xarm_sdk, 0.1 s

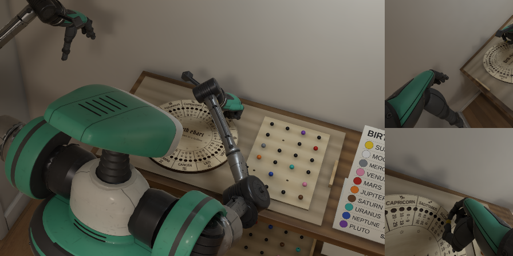R 630 17 41, -1 1 -100, 96 -27 -1, 2, tips 18 34 106, 19 57 108, 6 44 66, -10 41 59, -22 41 54. L 432 398 286, 0 1 -100, -100 0 0, 96, tips 15 12 123, 21 -106 124, 4 -106 125, -13 -107 122, -28 -104 102. Base. Camera -614 -561 1414, 61 33 -72, 53 -85 5
right.set_servo_cartesian([629.9, 17.2, 41.1, -179.3, -0.3, 74.4])
right.set_gripper_position(18)
right.move_thumb(17.7, 33.8, 106.2)
right.move_index(19.1, 57.2, 107.9)
right.move_middle(6.3, 44.5, 66.4)
right.move_ring(-9.8, 40.7, 59.1)
right.move_little(-21.6, 40.7, 53.5)
left.set_servo_cartesian([431.5, 397.6, 286.1, -180.0, 0.4, -90.1])
left.set_gripper_position(850)
left.move_thumb(15.1, 12.0, 123.1)
left.move_index(21.1, -105.7, 124.2)
left.move_middle(4.0, -106.2, 125.3)
left.move_ring(-12.5, -106.9, 121.6)
left.move_little(-28.1, -104.4, 102.2)
base.move(0.0, 0.0, 0.0)

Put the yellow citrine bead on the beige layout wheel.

right.set_servo_cartesian([632.6, 20.4, 40.0, -179.7, -0.6, 74.4])
right.set_gripper_position(1)
right.move_thumb(18.0, 35.8, 104.6)
right.move_index(19.6, 54.1, 106.1)
right.move_middle(6.3, 44.5, 66.3)
right.move_ring(-9.9, 40.4, 59.7)
right.move_little(-21.1, 40.2, 54.0)
left.set_servo_cartesian([431.4, 397.2, 286.3, -180.0, 0.4, -90.1])
base.move(0.1, -0.2, 0.0)
